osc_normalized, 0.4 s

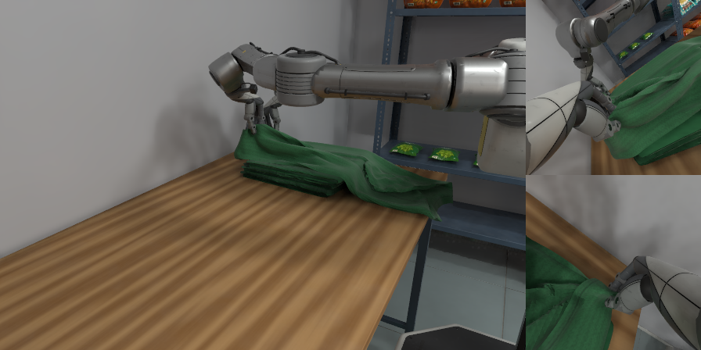R 806 -144 81, -24 0 -97, 97 0 -24, 0, tips 17 43 135, 25 59 136, 6 58 136, -11 52 131. L 766 49 150, 0 -9 -100, -4 100 -9, 0, tips 18 -47 132, 26 -61 135, 6 -60 134, -11 -56 131. Base. Camera 96 1095 475, 49 -80 -36, -85 -52 0

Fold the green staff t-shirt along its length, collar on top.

[0.000, 0.000, 0.000, 0.000, 0.000, 0.000, 0.99, 0.000, 0.000, 0.000, 0.000, 0.000, 0.000, 0.000, 0.000, 0.000, 0.000, 0.000, 0.000, 0.021, 0.139, 0.098, -0.111, 0.006, 0.000, 1.00, 0.000, 0.000, 0.000, 0.000, 0.000, 0.000, 0.000, 0.000, 0.000, 0.000, 0.000, 0.000, 0.000, 0.000, 0.000]
